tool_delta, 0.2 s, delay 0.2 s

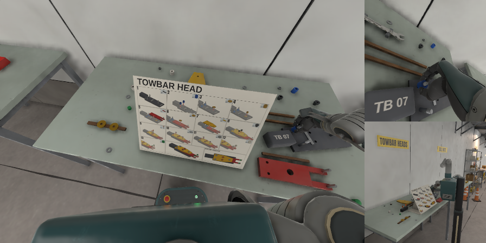R 482 486 258, 2 100 0, 46 -1 89, 15, tips 15 30 124, 23 59 125, 6 61 125, -10 43 56, -22 42 51. Base. Head -3 59. Camera 539, 0 86 51, 100 0 0

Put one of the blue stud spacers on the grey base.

R500500518500500500485t501514496i498492497m500493498r500499500l500500500 B500500500
